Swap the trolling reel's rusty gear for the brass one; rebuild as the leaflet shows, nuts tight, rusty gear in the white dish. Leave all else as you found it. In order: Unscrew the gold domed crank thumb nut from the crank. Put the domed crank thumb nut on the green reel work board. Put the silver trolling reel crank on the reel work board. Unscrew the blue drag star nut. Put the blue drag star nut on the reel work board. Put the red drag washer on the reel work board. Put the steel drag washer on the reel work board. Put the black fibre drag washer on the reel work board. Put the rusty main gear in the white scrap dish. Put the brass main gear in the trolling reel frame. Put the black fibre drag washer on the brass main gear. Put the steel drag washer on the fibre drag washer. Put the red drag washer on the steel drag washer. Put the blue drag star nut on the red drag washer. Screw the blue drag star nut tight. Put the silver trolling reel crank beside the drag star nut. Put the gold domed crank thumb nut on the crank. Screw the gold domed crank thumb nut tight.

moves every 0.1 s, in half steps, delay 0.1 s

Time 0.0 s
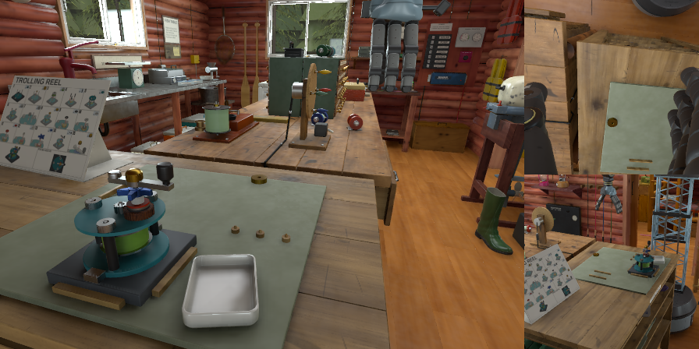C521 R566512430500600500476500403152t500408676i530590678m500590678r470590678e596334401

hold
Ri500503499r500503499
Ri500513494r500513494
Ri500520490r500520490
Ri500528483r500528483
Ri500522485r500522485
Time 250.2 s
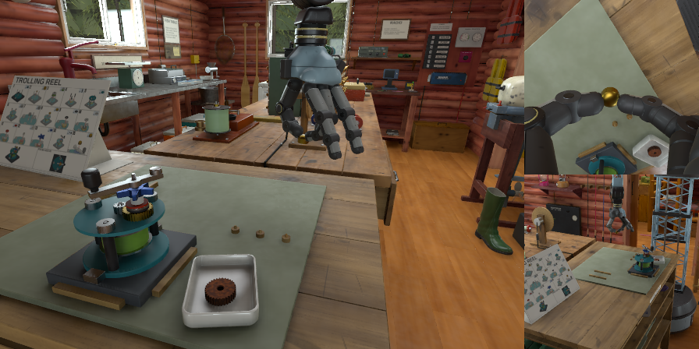C521 R520538406500600501558501419014t500479658i530610668m500516660r470610668e568364404

R420474434500478500500i500494503r500494504e465500473
R417488432500476500500t500507497i500494503m500490495r500494503e456514472
R415496429500476500500i500494503m500489494r500494503e454522471
R417498430500476500500t500508496i500495503m500488494r500494503e454526471
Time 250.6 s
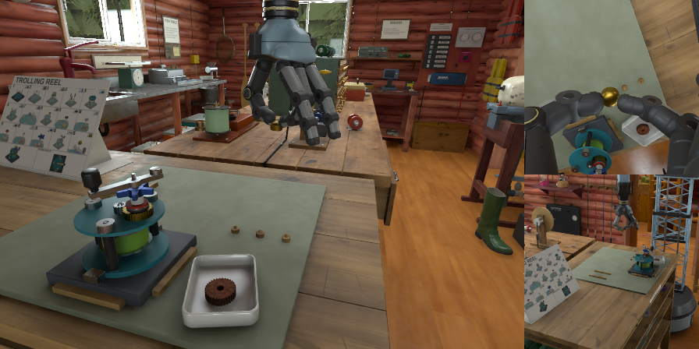C521 R506531395500600500569500428014t500479658i530605671m500516660r470605671e563362399

R417498430500476500500i500495503r500495503e454526469
R415496429500476502500i500495503r500495503
R417498430500476502500
R417496430500476500500
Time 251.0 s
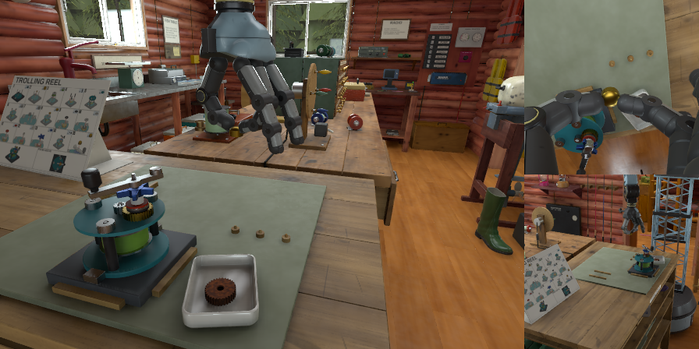C521 R486530378500600500582500443014t500479658i530598675m500516660r470597675e553368392

R417496430500476500500
R417496432500476502500
R419496432500478502500
R424500437500478500500
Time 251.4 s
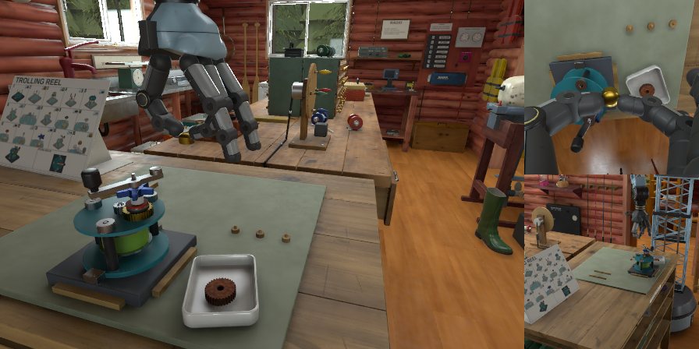C521 R468530364501600500591499459014t500479658i530596676m500516660r470596676e543375385

R439510447500482500500
R458524466502488502500
R480530483
R495526495500498502500
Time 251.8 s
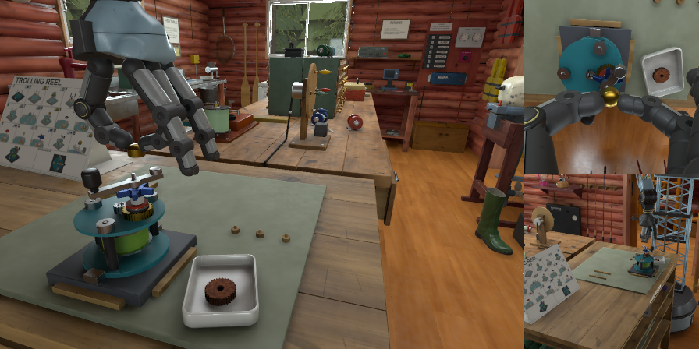C521 R455532353501600500596499471014t500479658i530596676m500516660r470596676e535383377

R500516500
hold
hold
hold
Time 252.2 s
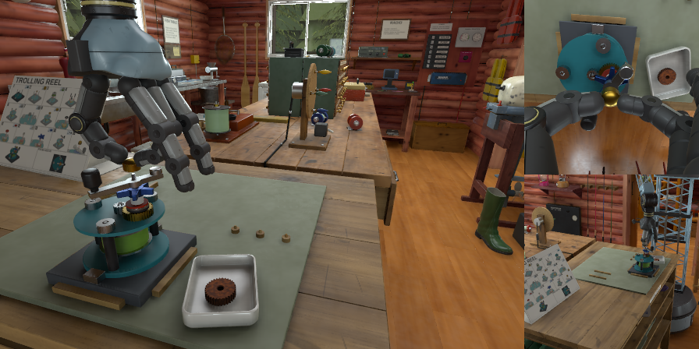C521 R454536352500600500596500472014t500479658i530596676m500516660r470596676e534387376

hold
R502508502t500509495i500499500m500486493
R502514500t500511494m500483491r500499500
R502516498m500482490
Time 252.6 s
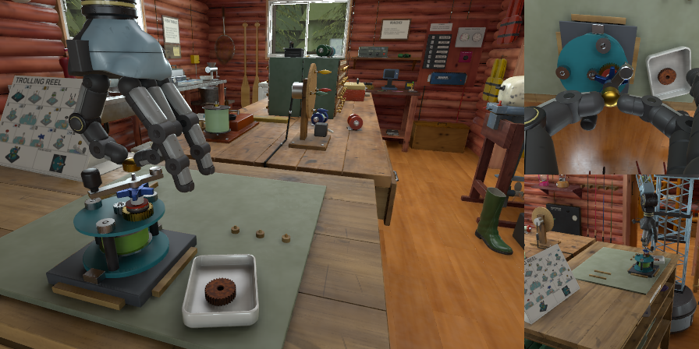C521 R454536352500600500596500472014t500479658i530595676m500516661r470596676e534387376

R500514500t500512494
R500510500t500512493
hold
hold
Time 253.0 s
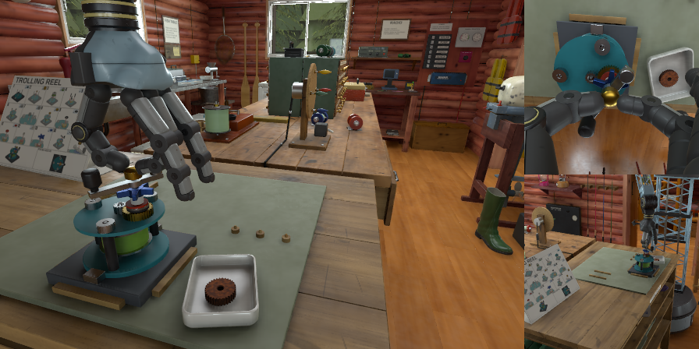C521 R454539352500600500596500472014t500479659i530595676m500516660r470594676e534389376

R500504498500538500500e486484470
R500504498500578500500
R500504498500596500500
R498504498500596500500
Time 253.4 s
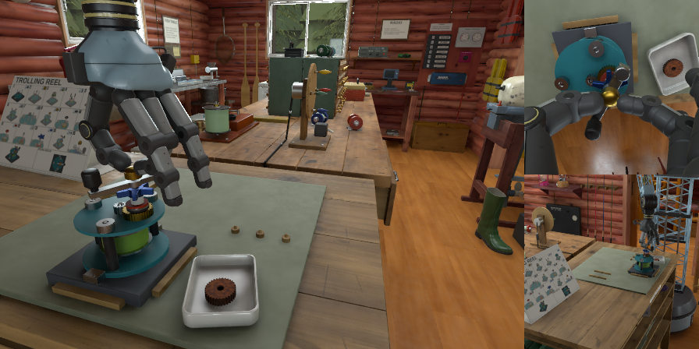C521 R454539352500600500585500447014t500479659i530595676m500516660r470595676e532386371

R500504500500598500500
R500504500500600500500
R500504500500602500500
R500504500500604500500
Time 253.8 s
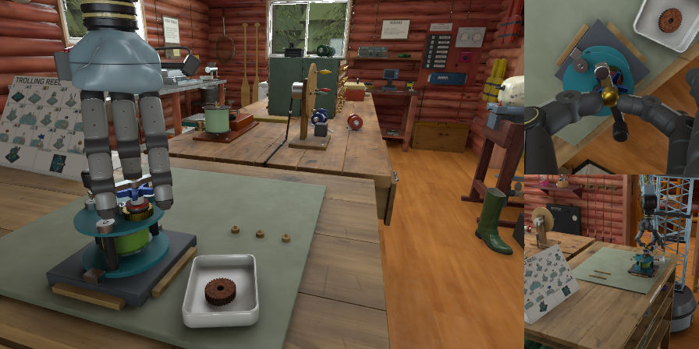C521 R454539352500600500529500404014t500479659i530595676m500516660r470595676e529382363

R500504500500606500500
R500504500500606500500
R500504500500606500500
R502504500500606500500
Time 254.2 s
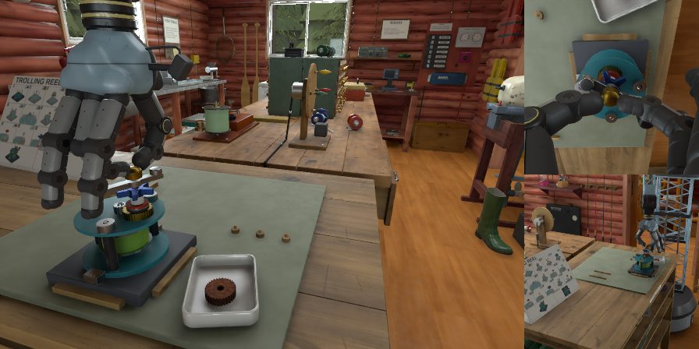C521 R454539352500600500455500411014t500479659i530595676m500516660r470595676e526379354

R502504500500606500500
R502504500500606500500
R502504500500606500500
R504504501500606500500
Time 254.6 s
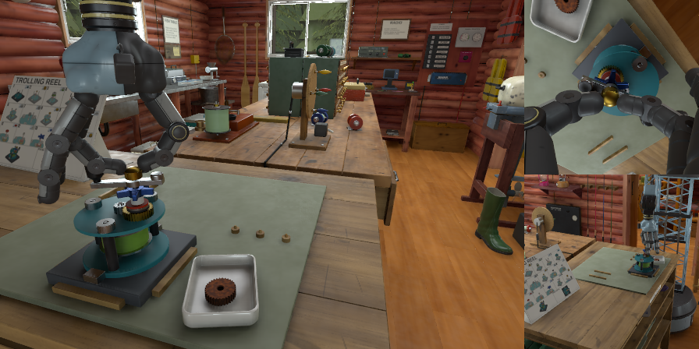C521 R454539352500600500405500468014t500479658i530595676m500516660r470595676e523377344

R504504501500606500500
R504504501500606500500
R504504499500606500500m500483491
R504504499500606500500
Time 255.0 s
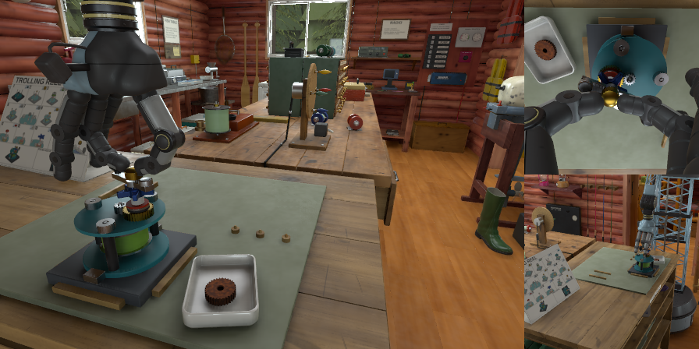C521 R454539353500600500410500543014t500479658i530595676m500516660r470595676e521377334

R504504499500606500500
R504504499500606500500
R505504497500606500500
R505504497500606500500
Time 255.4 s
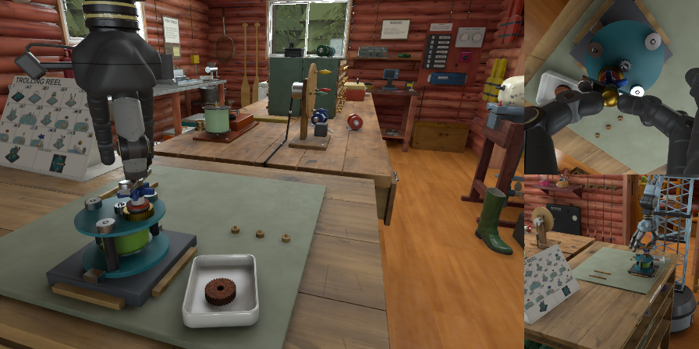C521 R454539353499600500466500594014t500479658i530595676m500516660r470595676e519378324

R505504497500604500500
R505504497500602498500
R503504496500600498500t500507496m500490496
R503504494500598500500t500501500m500499500
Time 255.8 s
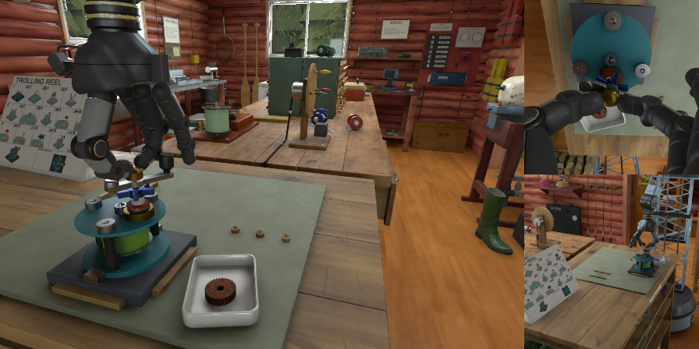C521 R454539353500600500540500592014t500479658i530595676m500516660r470595676e518381314

R503504494500586500500t500499500m500501500
R503504496500550500500
Rt500498500m500501500
Rt500498500m500502500
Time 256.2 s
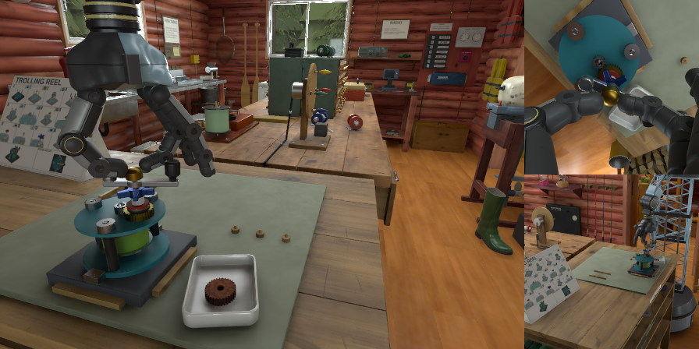C521 R455539352500600500582500557015t500479658i530595676m500517660r470595676e517384306

Rt500494500m500505500
Rt500492500i500514493m500509500r500514493
Rt500495500i500520489m500506500r500517491
Rt500499500i500522486r500517490
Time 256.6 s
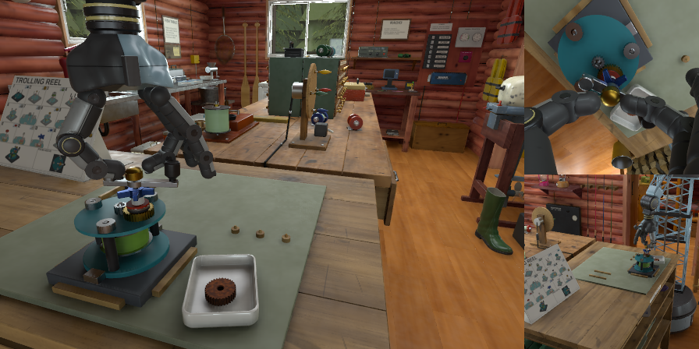C521 R455539352500600500584500555024t500474658i530597675m500521660r470597675e517384306

R500500500500490500500i500516489r500516489
R500500500500454500500i500511491r500514490
R500500502500420500500t500501500i500506495r500510492
R500500502500404500500i500502498e501488535
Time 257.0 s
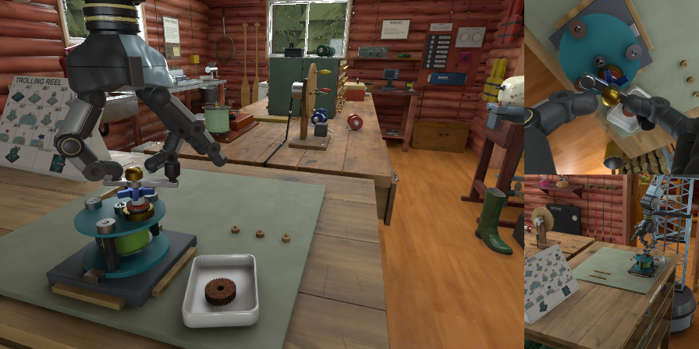C521 R455539352500600500575500566029t500473658i530622659m500525660r470619662e517383308

R500500502500402500500i500505496r500502498
R498502498500400500500
R498502500500398500500i500503497r500501499
R500500502500396500500
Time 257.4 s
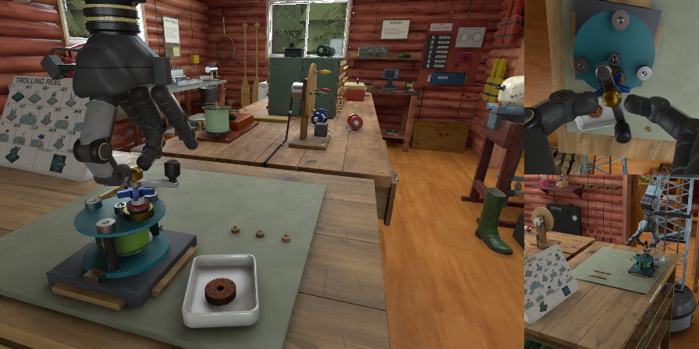C521 R455540352500600500522500598028t500473658i530623659m500525660r470624658e518380316

R500500502500396500500
R500500500500396500500
R500502500498396498500
R500500502498396498500
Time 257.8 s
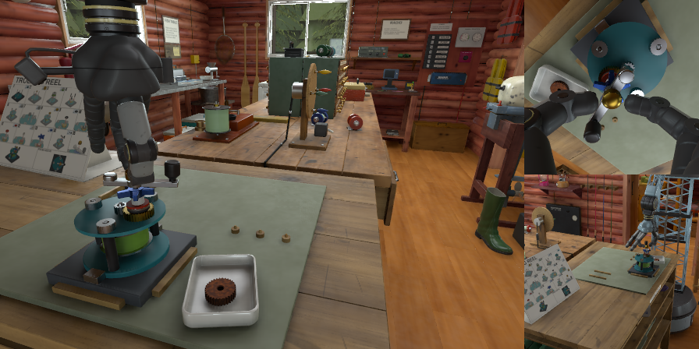C521 R454540352499600501440499580028t500473658i530624657m500525660r470625657e519378326

R500500502500396500500
R500500500500396500500
R500502500500396500500
R498502502500398500500
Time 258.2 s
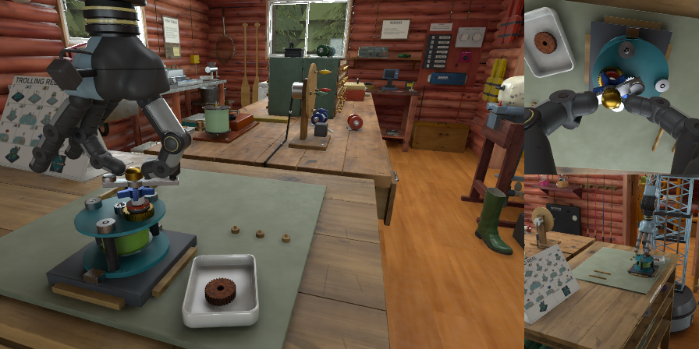C521 R454540352500600500401500514028t500473658i530624657m500525660r470625657e521377337

R500502502500398500500
R500500500500396498500
R502502500500396498500
R500502502498396500500
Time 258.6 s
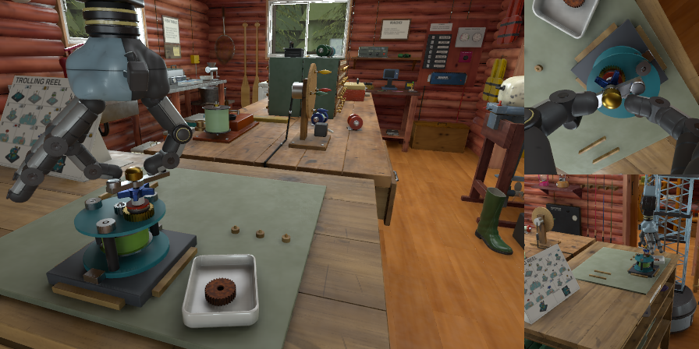C521 R454540352500600500419500441028t500473658i530624657m500525660r470625657e523378347

R502502502498396500500
R500500502500396500500
R500500500500398500500
R500502498500400498500
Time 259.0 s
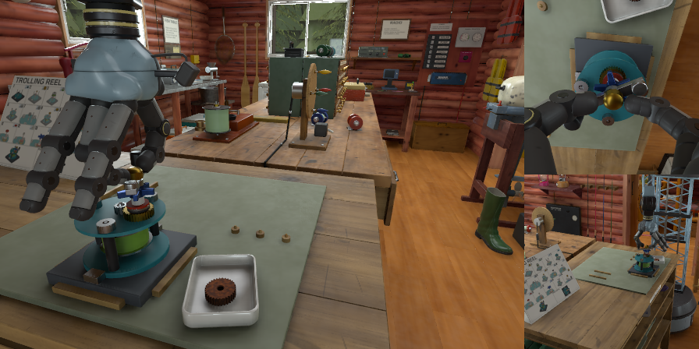C521 R454541353500600500484500401028t500473658i530624657m500525660r470625657e526381358

R500502502500400500500
R500502502500402500500
R500500502500404500500
R502502500500406500500t500504500m500496500
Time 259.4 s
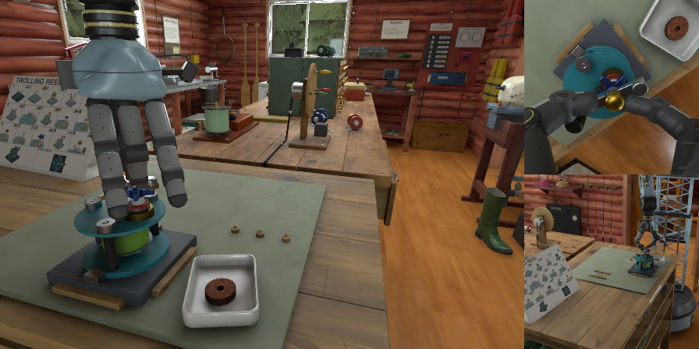C521 R454541353500600500547500412028t500473658i530624657m500525660r470625657e529385367

R502502500500406500500t500505500m500495500
R500502502500424500500m500495500e515524536
R500500502500460500500t500504500m500501500
Rt500503500m500501500
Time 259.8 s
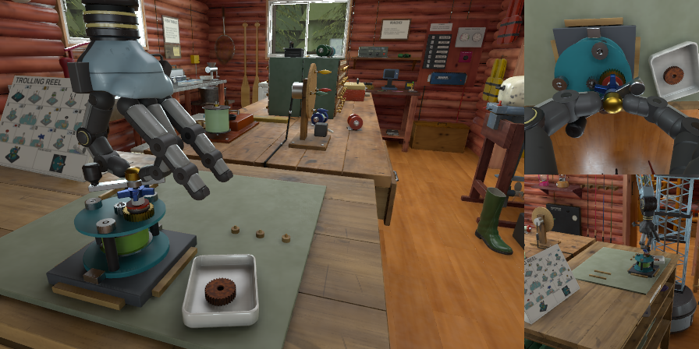C521 R454541352500600500594500467021t500477658i530624657m500522660r470625657e532389374

Rt500503500
Rt500503500
Rt500499499m500499499
R500502500500518500500t500502498i500498502m500494497r500497502e492494485
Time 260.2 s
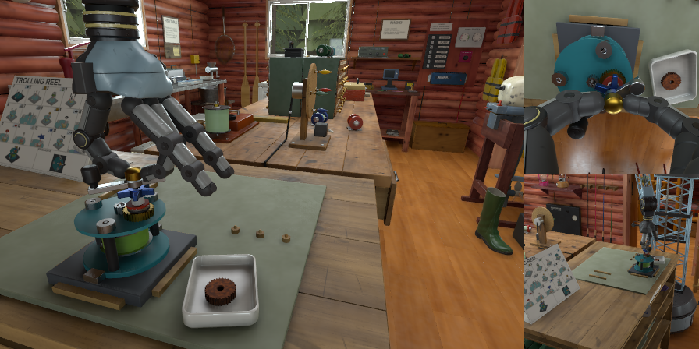C521 R454541353500600500596500472020t500480659i530624657m500523661r470625657e532390375

R500502498500554500500t500505496i500493506m500489495r500493506e485478464
R500498498500584500500t500507496i500493506m500487494r500493506
R498498498500596500500i500492506r500492506
R498498500500600500500i500492506m500488495r500492506
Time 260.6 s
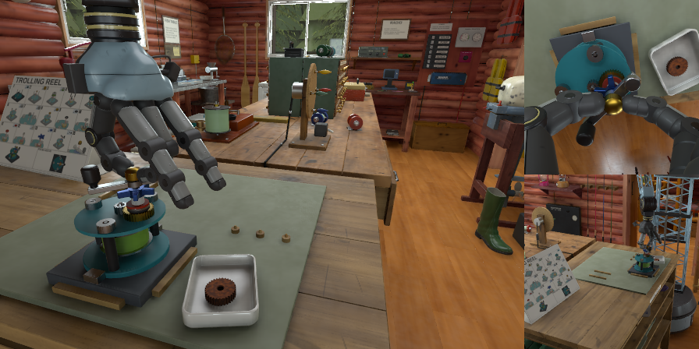C521 R454542353500600500581500441017t500480657i530619661m500520659r470619661e530387369

R496496499500600502500t500506497i500492506r500492506
R496498497500600500500i500492505r500492505
R496498499500602500500i500492505r500492505
R494498499500604500500i500492505r500492505
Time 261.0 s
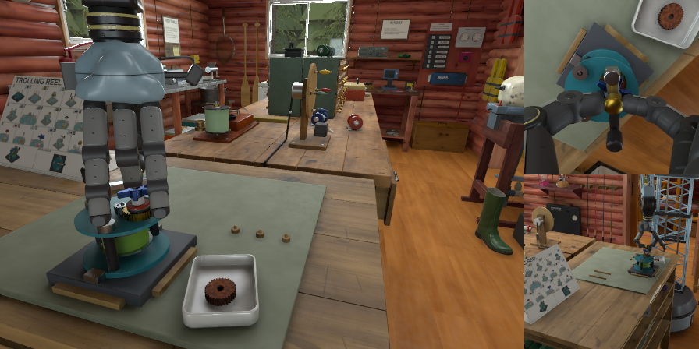C521 R455542353500600500520500402016t500481657i530610668m500520659r470610668e527383361

R494498499500606500500i500492505r500492505
R494498501500606500500i500492504r500492504
R494498501500606500500
R494498503500606500500r500495502
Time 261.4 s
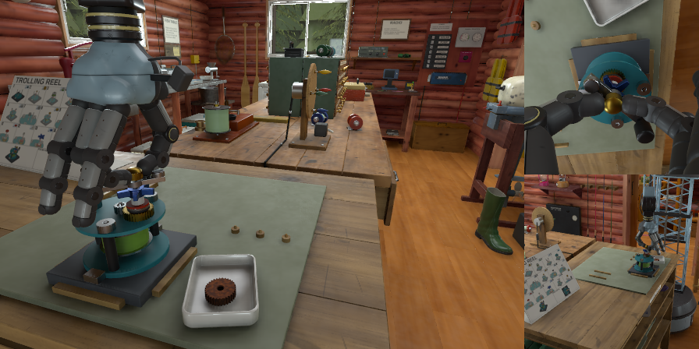C521 R455542352500600500446500416016t500481657i530601674m500520659r470600674e524380351

R494498503500606500500i500496501r500497501
R494498503500604500500
R495498505500604500500
R495498505500606500500
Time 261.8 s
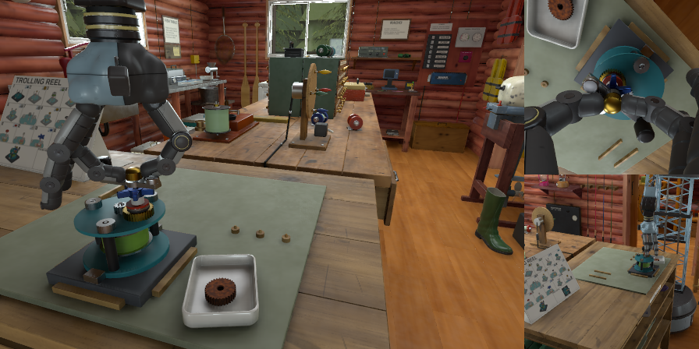C521 R454542352500600500403500477016t500480657i530595676m500519659r470595676e522379341

R497498506500606500500
R499498506500606500500
R499498506500604500500
R499498506500604500500
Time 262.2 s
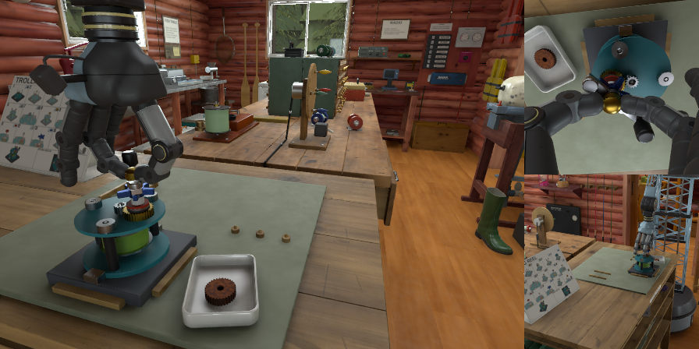C521 R454542352500600500415500552016t500479657i530594676m500519659r470595676e519379331

R501498506500606500500
R503498505500606500500
R503500505502606500500
R504500503502604500500e494516443
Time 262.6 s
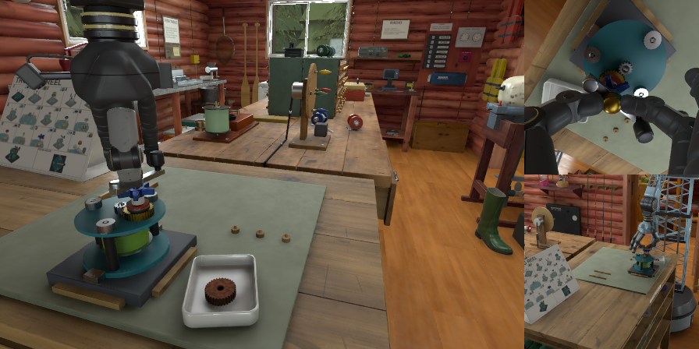C521 R454541352500600500475500597016t500479657i530594676m500519659r470595676e518381321

R504500503500602500500
R504500503500602500500t500506497m500491495
R506498501500600500500t500502499m500497498
R506500501500596500500t500499500m500501500
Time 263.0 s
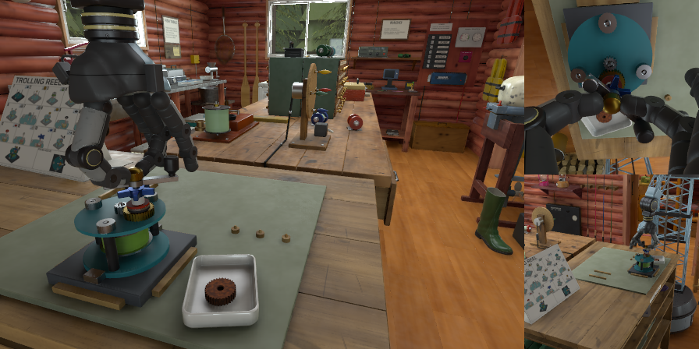C521 R453542353500600500549500587016t500479657i530594676m500519659r470595676e517385311

R504500499500566500500
R504500499500530500500t500499500m500501500
hold
R502500500t500497500i500502499m500502500r500502499
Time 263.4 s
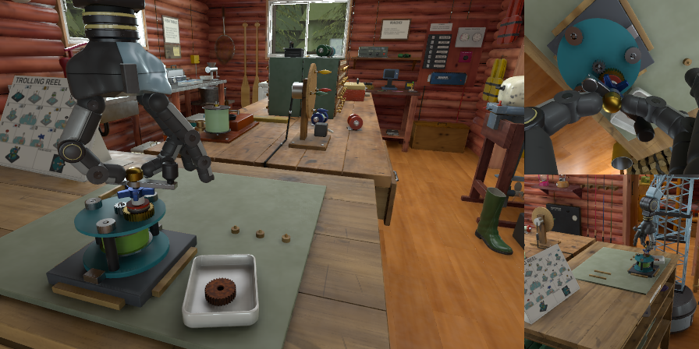C521 R454541353500600500584500554020t500478658i530594676m500521660r470595676e516387305

Rt500496500m500503500
hold
Rt500497500
R500500500500498500500
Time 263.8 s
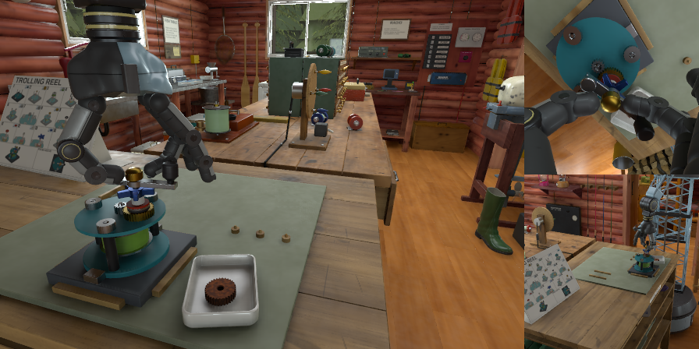C521 R454541353500600500584500554026t500474657i530596675m500523660r470596675e516387305

R500500500500472500500
R500500500500434500500t500501500
R500500500500410500500t500501500
R500500502500402500500i500510495r500510495
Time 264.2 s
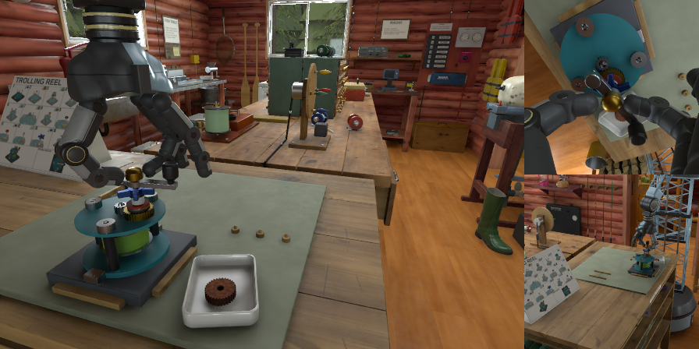C521 R454541353500600500563500578027t500473657i530596675m500524660r470596675e517386308

R500500500500400500500i500515492r500518490
R500498502500400500500t500500501i500521488r500520488e503488539
R500498502500400500500r500517488
R500500500500398500500i500512491r500511491
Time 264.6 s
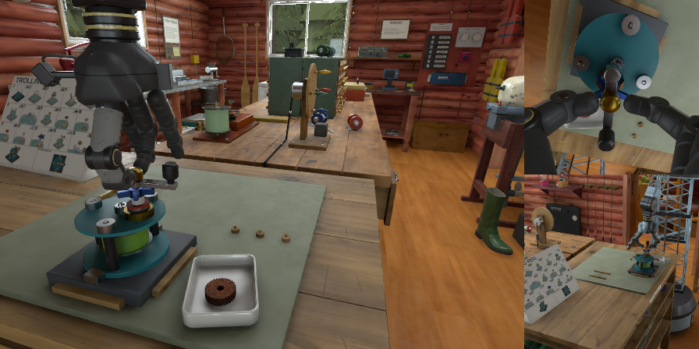C521 R454541353500600501494499600026t500474658i530614666m500524660r470615665e517382316

R500500500500396500500i500508494r500507494
R500498500498396500500i500506495
R500498500498396498500
R498498502500396500500r500501499
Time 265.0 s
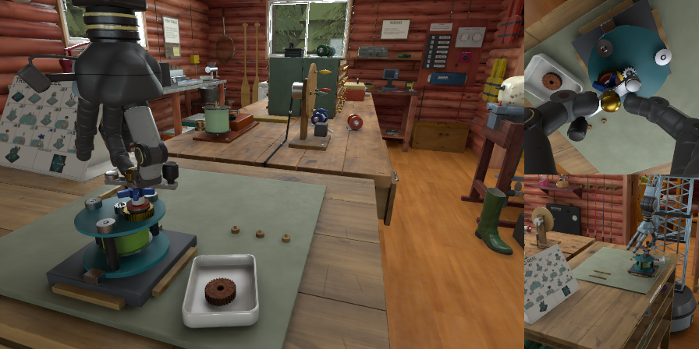C521 R454541353500600500426500568027t500474658i530624657m500524660r470624658e519380326

R498500500500396500500
R500500500500396500500
R502500500500398498500
R502500500500398498500
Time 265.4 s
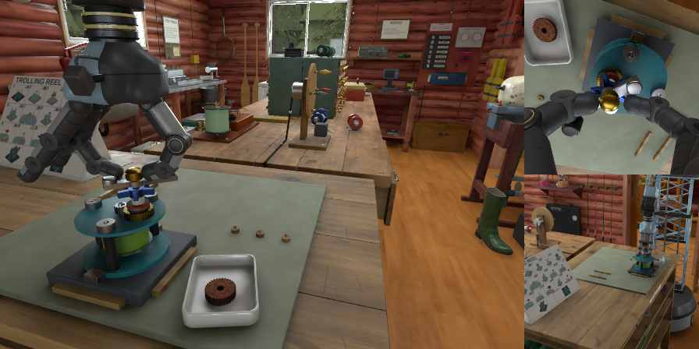C521 R454541353499600500400499497027t500474658i530625657m500524660r470624657e521379336

R500500500498396500500
R500500500498396500500
R500500502500396500500
R500500500500396500500
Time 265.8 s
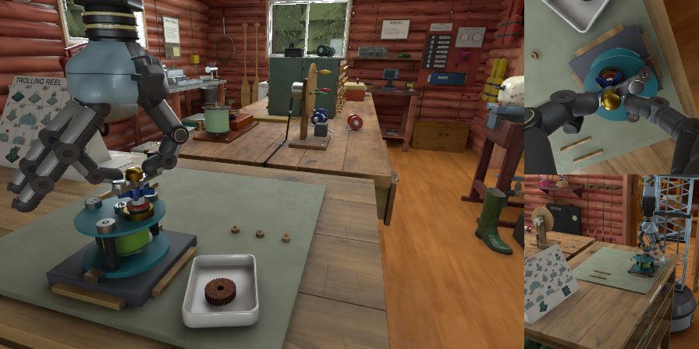C521 R454541352500600500431500428027t500474658i530625657m500524660r470624657e523380347

R502500500500396500500
R502500502500396500500
R502500502500398500500
R500500500500400498500
